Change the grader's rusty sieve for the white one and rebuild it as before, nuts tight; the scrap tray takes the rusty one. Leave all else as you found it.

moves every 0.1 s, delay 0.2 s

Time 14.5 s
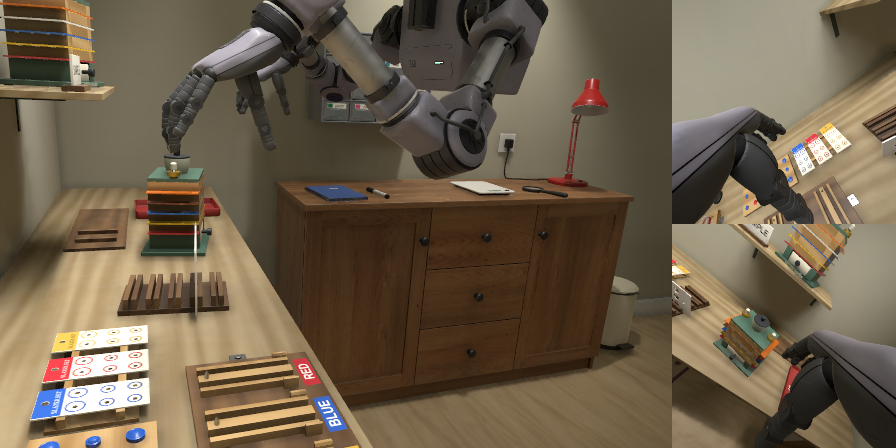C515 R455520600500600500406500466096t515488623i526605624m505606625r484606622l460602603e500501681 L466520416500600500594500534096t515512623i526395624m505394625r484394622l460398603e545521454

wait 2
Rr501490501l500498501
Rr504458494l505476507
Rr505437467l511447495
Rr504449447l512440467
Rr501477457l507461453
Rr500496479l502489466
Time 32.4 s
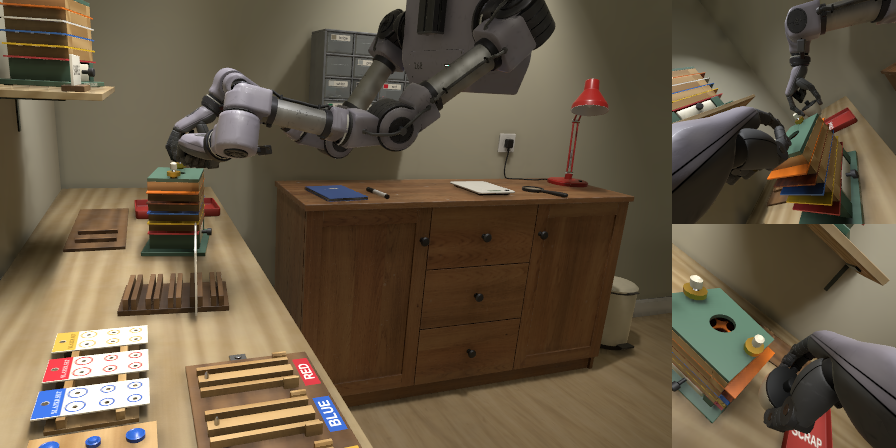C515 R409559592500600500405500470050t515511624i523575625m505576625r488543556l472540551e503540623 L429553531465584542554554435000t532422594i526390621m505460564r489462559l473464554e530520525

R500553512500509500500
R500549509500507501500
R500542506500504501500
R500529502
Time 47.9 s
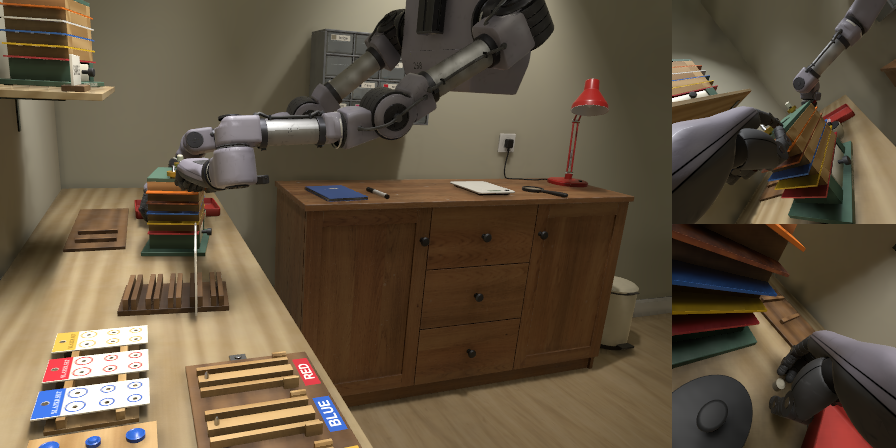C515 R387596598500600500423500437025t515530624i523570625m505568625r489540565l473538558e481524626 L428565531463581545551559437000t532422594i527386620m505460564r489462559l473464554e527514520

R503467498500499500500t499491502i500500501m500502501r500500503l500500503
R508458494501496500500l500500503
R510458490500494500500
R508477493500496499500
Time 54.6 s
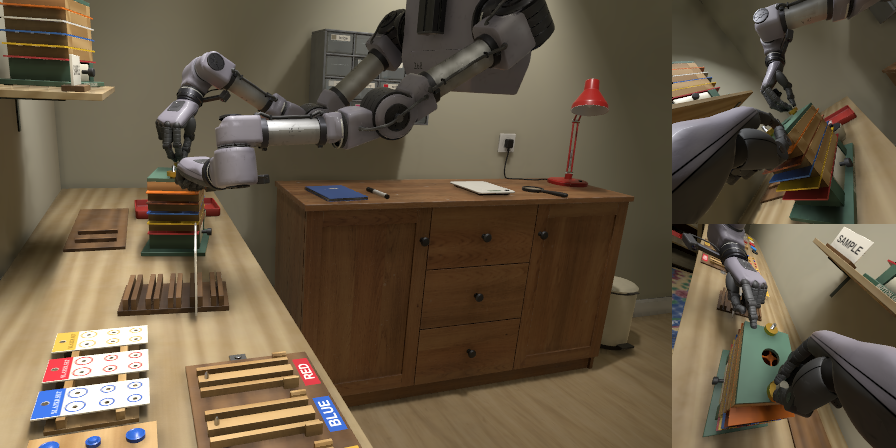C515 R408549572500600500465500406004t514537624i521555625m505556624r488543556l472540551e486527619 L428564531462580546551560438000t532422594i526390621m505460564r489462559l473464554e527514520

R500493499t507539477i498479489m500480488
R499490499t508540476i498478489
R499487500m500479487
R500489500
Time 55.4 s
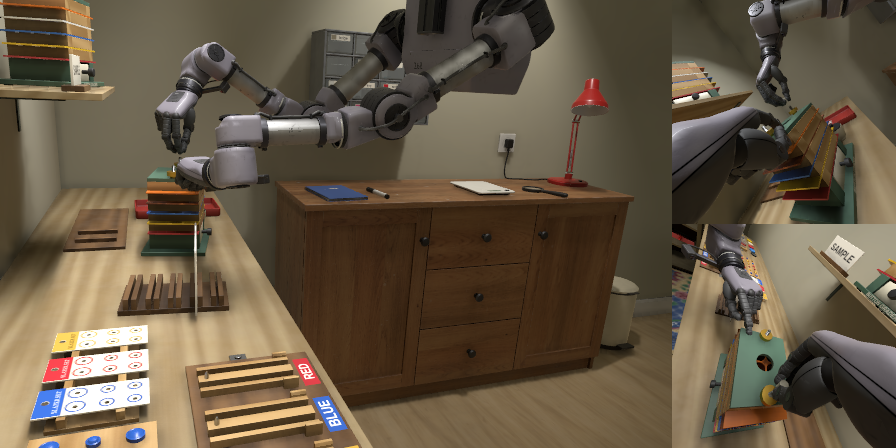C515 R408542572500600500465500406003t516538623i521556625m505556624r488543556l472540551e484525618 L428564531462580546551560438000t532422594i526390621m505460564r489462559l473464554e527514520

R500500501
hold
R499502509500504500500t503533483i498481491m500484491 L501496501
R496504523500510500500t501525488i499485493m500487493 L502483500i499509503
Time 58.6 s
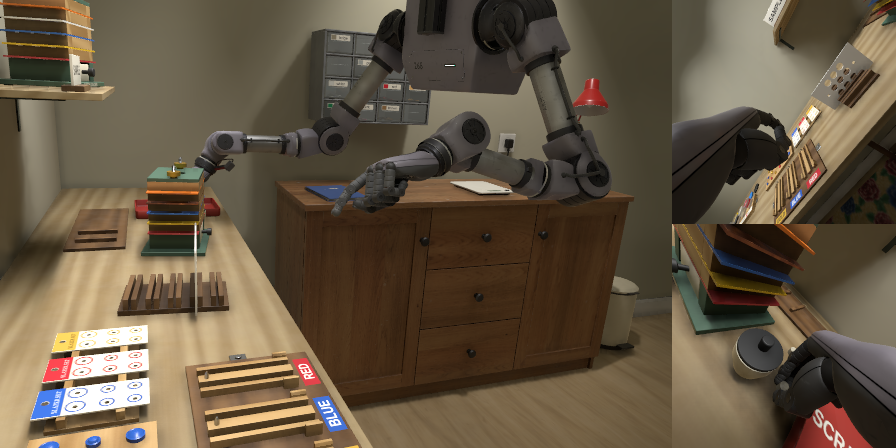C515 R402596609500600500423500436007t514535624i521556625m505557625r488543556l472540551e497538642 L519554453476585454591536520000t532422594i526390621m505460564r489462559l473464554e625540511

Rt500499500i500501500m500501500
Ri500502500m500501500
Rt500495500i501506500m500506500
Rt501490500i501512500m500511500r500498504l500499504
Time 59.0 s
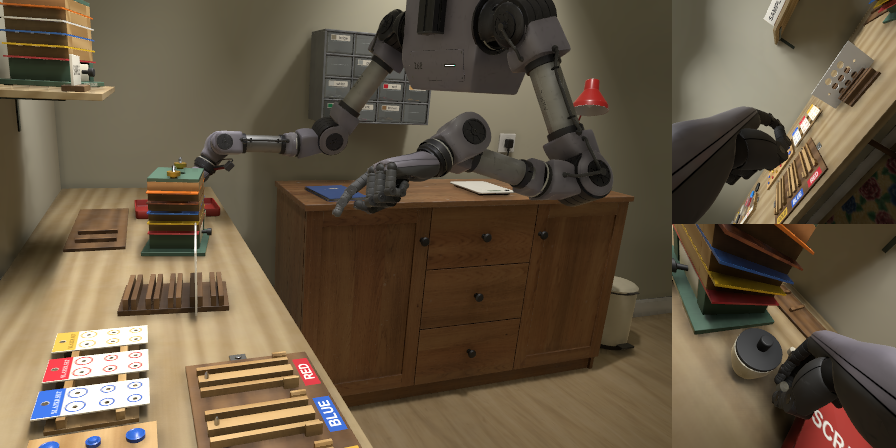C515 R401596610500600500423500436010t514533624i521557625m505559625r488543556l472540551e497538642 L519554453476585454591536520000t532422594i526390621m505460564r489462559l473464554e625541511

Rt501489500r500497506l501498505
Rt501494500i501506500m500505500r500498507l501498506
Rt500499500m500501500r500499506l500499504
Rt500502500r500499504l500500503
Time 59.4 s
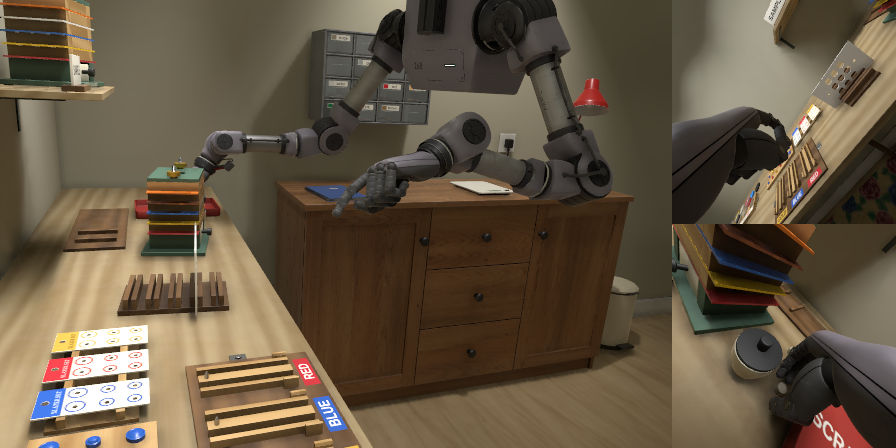C515 R401596610500600500423500436031t515523624i522568625m505569625r489541561l473538556e497538642 L519554453477585454591536520000t532422594i526390621m505460564r489462559l473464554e625541511

Rr500499503l500500502
hold
Rt500503500i500499500m500498500
Rt501508499i500496500m500496499r500501498l500500498
Rt501513497i500494499m500494498r500500497
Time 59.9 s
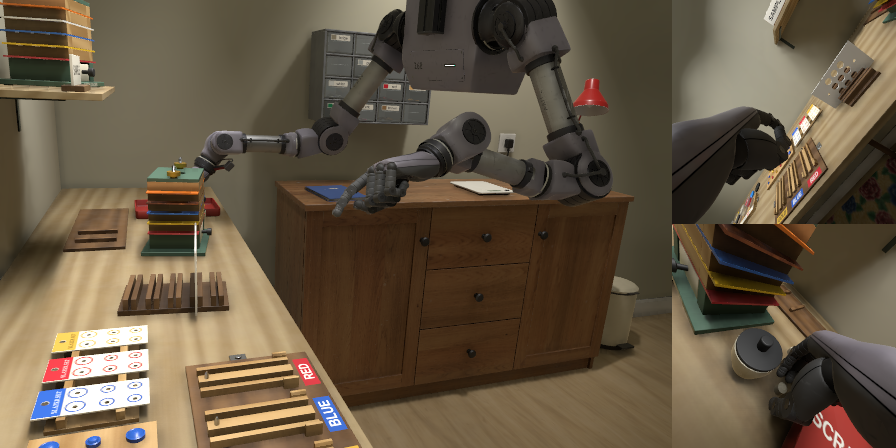C515 R401596610500600500423500436027t515526624i522568625m505568625r489540566l473538559e497538642 L519554453477585454591536520000t532422594i526390621m505460564r489462559l473464554e625541511

R500491501t501509498i500496499m500496499
R500473503500502500500t500498500i500503500m500503500r500499500l500500501
R500464509500506500500t499486502i501509501m500509501r500500502l500500502
R501468516500512500500t499484502i501510501m500510501r500500503l500500502
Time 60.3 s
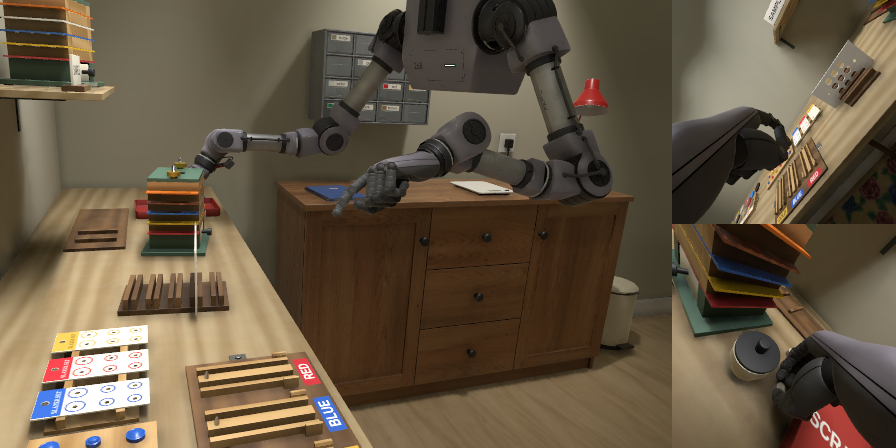C515 R401589611500600500422500438018t516533623i522566625m505566624r489539564l473538558e498539644 L519554453476585454591536520000t532422594i526390621m505460564r489462559l473464554e625541511

R501474522500516500500
R501478524500518500500
R501480524500518500500
R501480524500517500500
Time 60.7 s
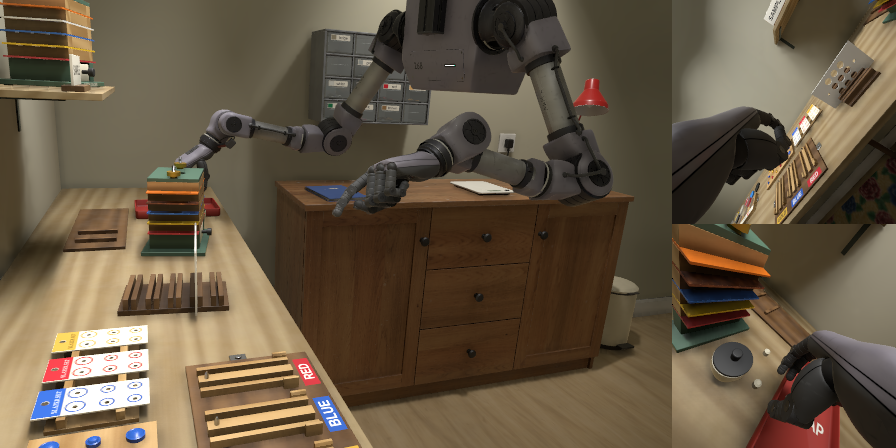C515 R402579619500600500410500456039t515520624i523574625m505574625r489540566l473538559e501539652 L519554453476585454591536520000t532422594i526390621m505460564r489462559l473464554e625541511

R501479525500518499500
R500479524500518499500
R500480524501517500500
R501480523501517500500
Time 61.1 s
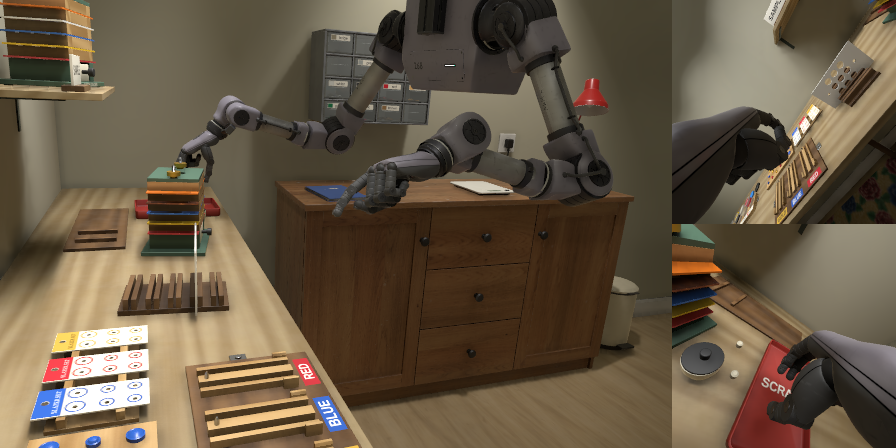C515 R403569630500600499402500482040t515519624i523574625m505574625r489540566l473538559e502538659 L519554453476585454591536520000t532422594i526390621m505460564r489462559l473464554e625541511

R501480524500518500500
R501479525500518500500
R501479525500518500500
R500479524501518500500
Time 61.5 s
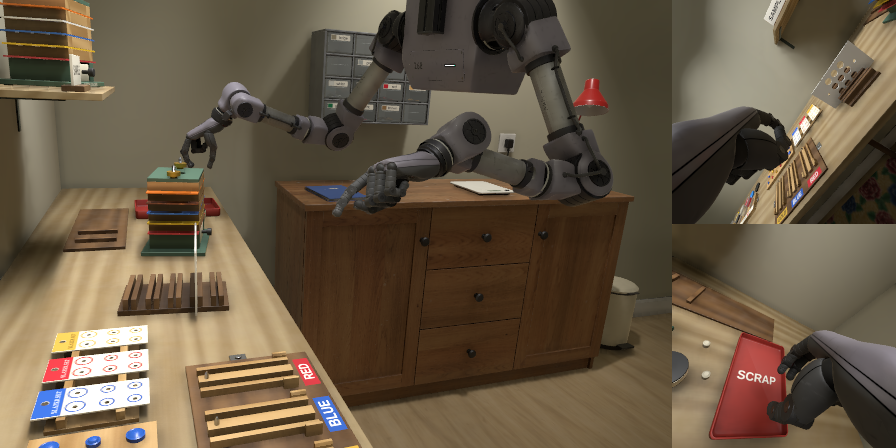C515 R404561640500600500400500508040t515519624i523574625m505574625r489540566l473538559e502536665 L519554453476585454591536520000t532422594i526390621m505460564r489462559l473464554e625541511

R500482522501516499500
R500483519500514500500
R501488514500510500500
hold
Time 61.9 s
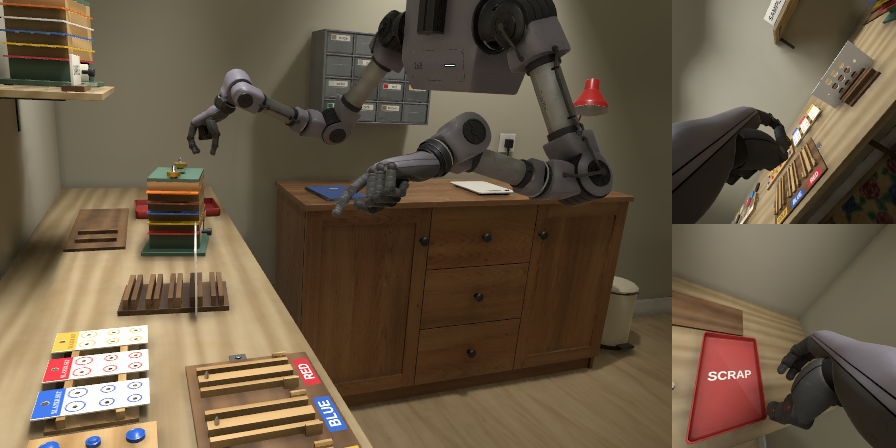C515 R404552650500600500405500532040t515519624i523574625m505574625r489540566l473538559e499532670 L519554453476585454591536520000t532422594i526390621m505460564r489462559l473464554e625541511

hold
hold
hold
R500497500 L500497500
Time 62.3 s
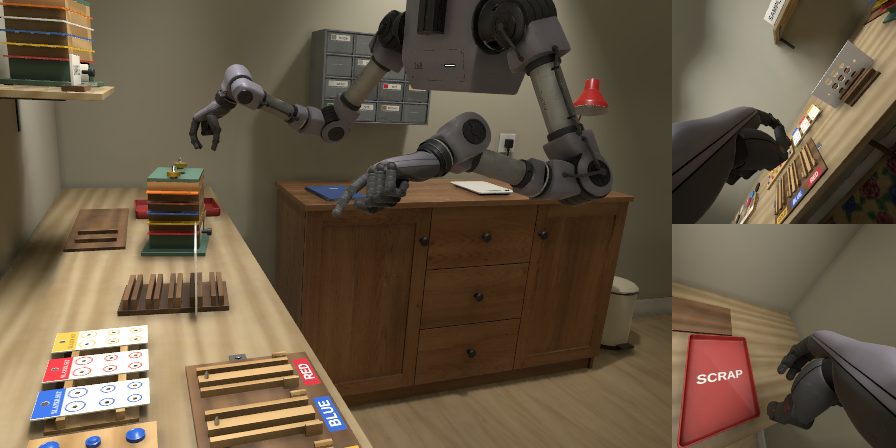C515 R404551651500600500407500536040t515519624i523574625m505574625r489540566l473538559e499532671 L519554453477585454591536520000t532422594i526390621m505460564r489462559l473464554e625541511

R500491500e500491500 L500491500e499492501
R499484500e500483500 L500484500e498484502
R499481500e501480499 L499481500e499480502
R500484500e501483500 L500484500e499483501
R500491500e501490500 L500490500e499490501
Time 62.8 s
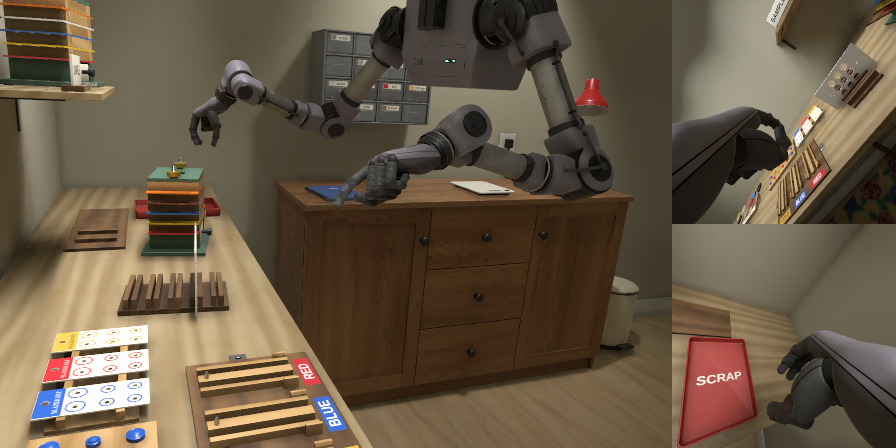C515 R404545651500600500407500536040t515519624i523574625m505574625r489540566l473538559e499526671 L519548453477585454591536520000t532422594i526390621m505460564r489462559l473464554e624535511

hold
hold
hold
R500499500
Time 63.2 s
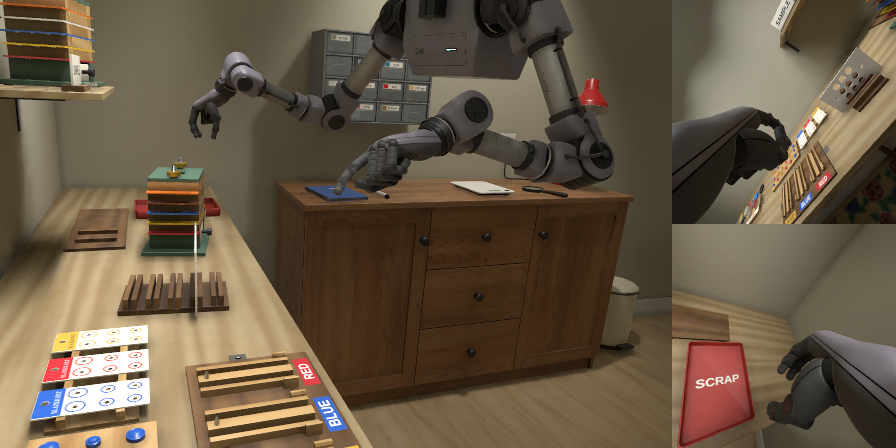C515 R404543651500600500407500536040t515519624i523574625m505574625r489540566l473538559e499523671 L519545453477585454591536520000t532422594i526390621m505460564r489462559l473464554e624532511

hold
B501505505
B504516519
B507531537
B509544552
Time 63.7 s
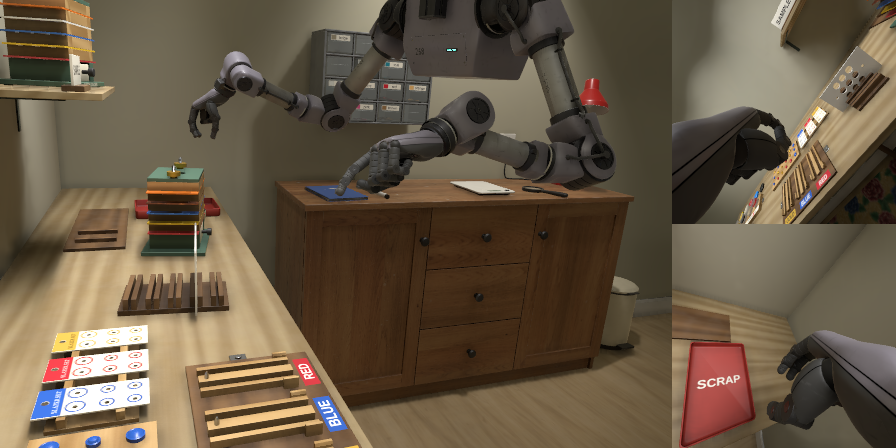C515 R403542645500600500406500534040t515519624i523574625m505574625r489540566l473538559e498523666 L523546449478586453591536522000t532422594i526390621m505460564r489462559l473464554e627532509

B510552561
B510553561
B509546553
B507535542
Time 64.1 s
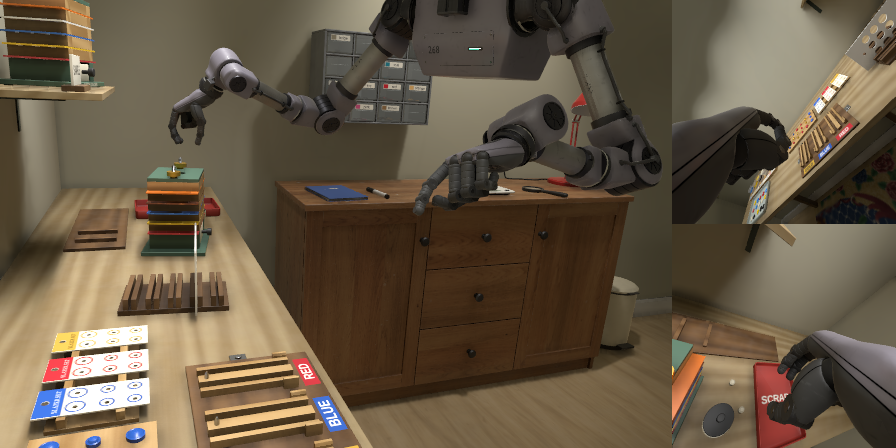C515 R404543594500600500401500517040t515519624i523574625m505574625r489540566l473538559e494523631 L555545421486585450586536537000t532422594i526390621m505460564r489462559l473464554e648532498

B504520524
hold
L498502504
hold
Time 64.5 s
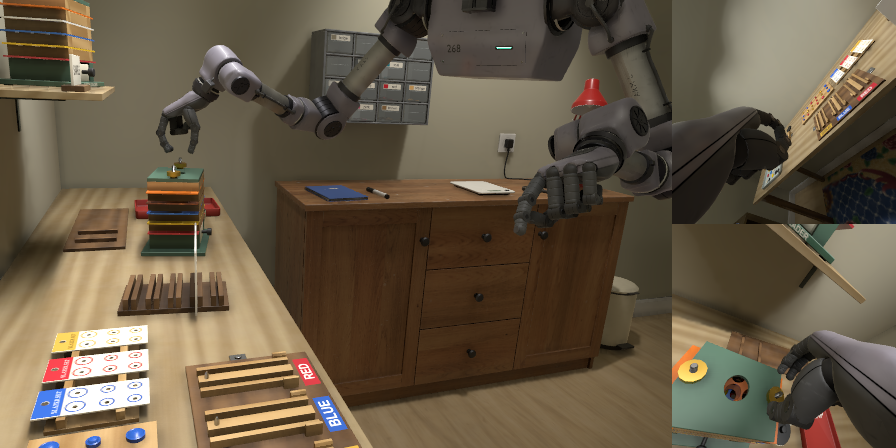C515 R408543569500600500400500509040t515519624i523574625m505574625r489540566l473538559e494523614 L573545410490585449582536544000t532422594i526390621m505460564r489462559l473464554e659532494

hold
hold
hold
R499512501
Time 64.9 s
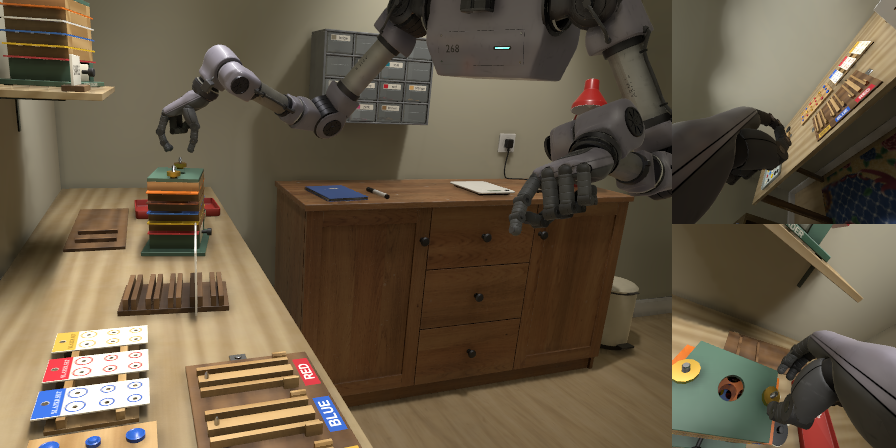C515 R408543571500600500400500509040t515519624i523574625m505574625r489540566l473538559e494523615 L572545411490585449582536544000t532422594i526390621m505460564r489462559l473464554e658532495

R498524502
R500525502
R500518501
R500509501
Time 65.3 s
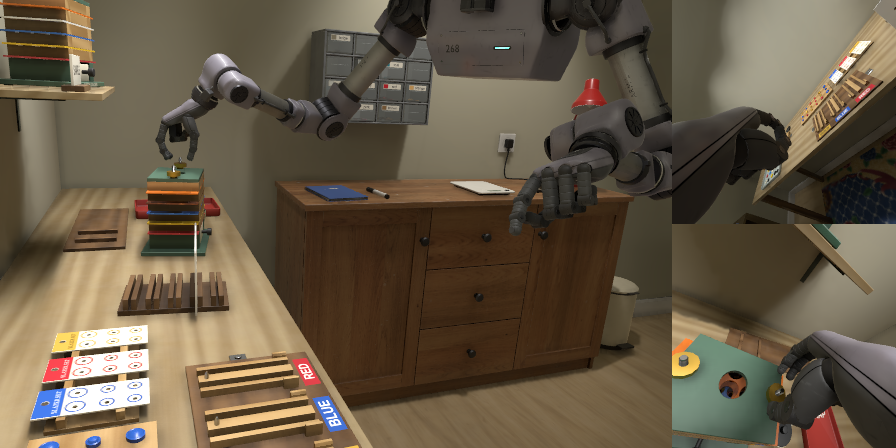C515 R407550571500600500400500509040t515519624i523574625m505574625r489540566l473538559e496525615 L572545411490585449582536544000t532422594i526390621m505460564r489462559l473464554e658532495

R500503500
hold
Rt500502500i500498500m500499500
Rt500506500i500495500m500495500
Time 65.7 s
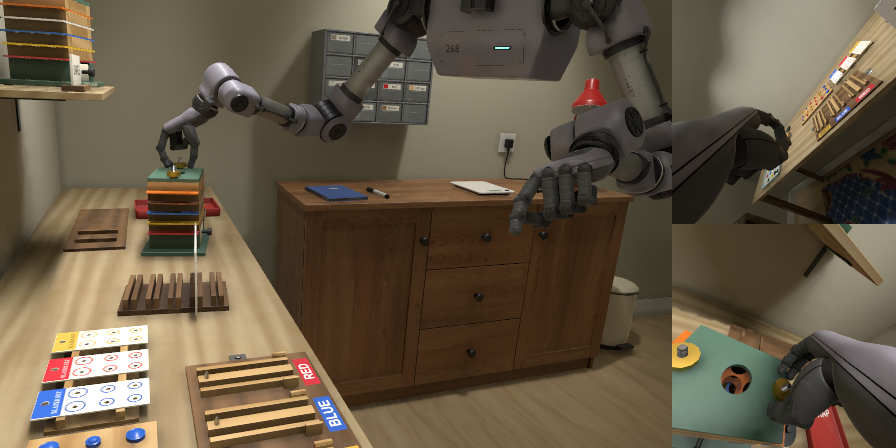C515 R407553571500600500400500509040t515519624i523574625m505574625r489540566l473538559e497526615 L572545411490585449582536544000t532422594i526390621m505460564r489462559l473464554e658532495

Rt500509500i499492500m500492500
Rt500511500i499490500m500490500
Rt500511500i499489500m500489500
Rt500502499i500500499m500501499
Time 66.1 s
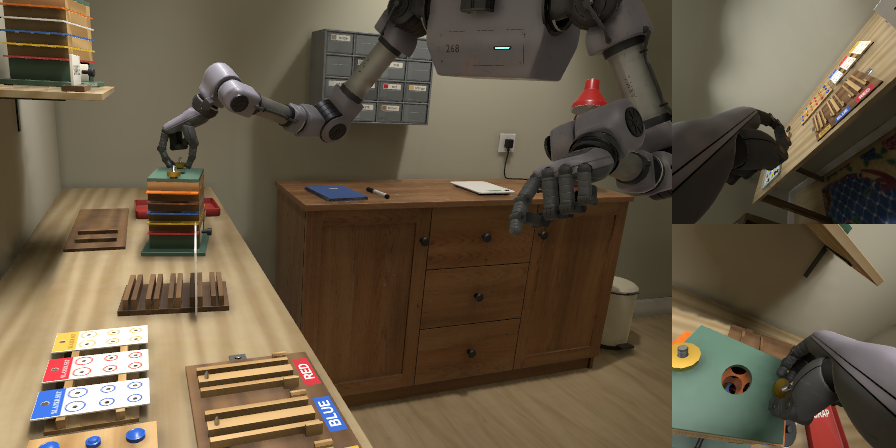C515 R407552571500600500400500509023t515527625i522565626m505566625r489540566l473538559e497526615 L572545411490585449582536544000t532422594i526390621m505460564r489462559l473464554e658532495

Rt501513496i500498498m500496497r500501498l500500498
Rt503524490i500493496m500491494r500500497
R499500501t503528489i499489496m500488495r500500497l500500497
Rt503528489i499487496m500485494r500500497
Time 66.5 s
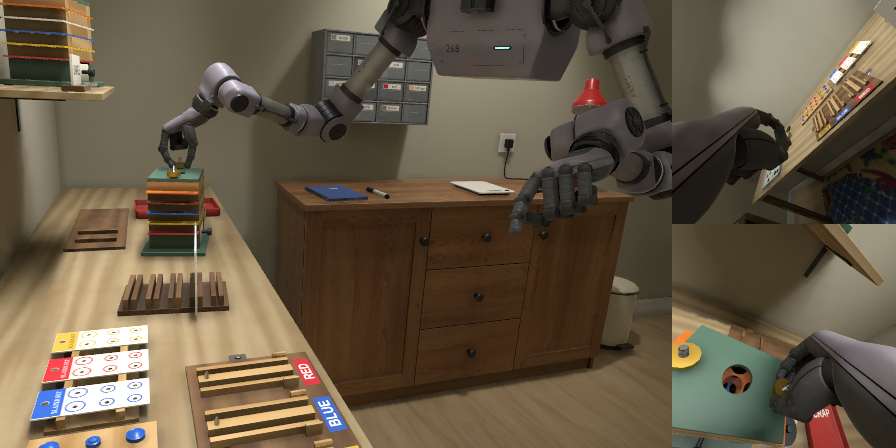C515 R408553571500600500400500509020t515529624i522563624m505566624r489540564l473538558e497526615 L573545411490585449582536544000t532422594i526390621m505460564r489462559l473464554e658532495

Rr500500497l500500498
Rr500500497l500500498
Rm500486495r500500497l500500498
R499499501500497500500
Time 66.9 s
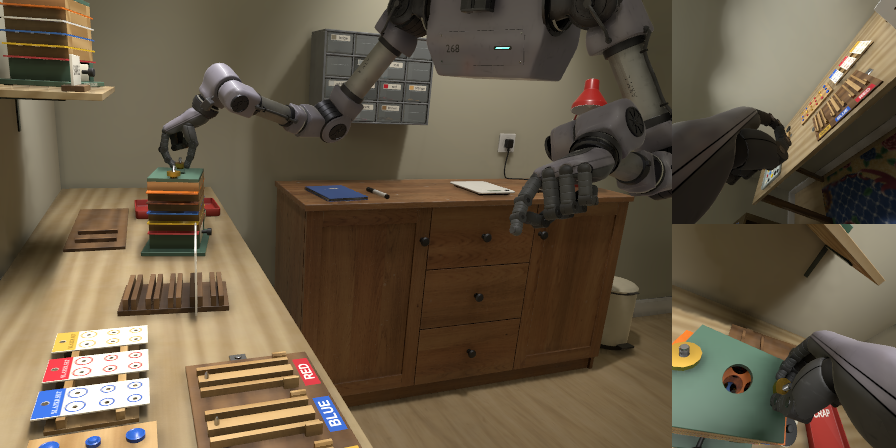C515 R408553571500600500400500509019t515529624i522561624m505565624r489540560l473538555e497526615 L573545410490585449582536544000t532422594i526390621m505460564r489462559l473464554e658532495

R499499501500481500500r500501497l500501498
R499499501500463500500
R500499502500454500500i499490497m500487495l500501498
R500499501499453500500t501527490m500488495r500501499
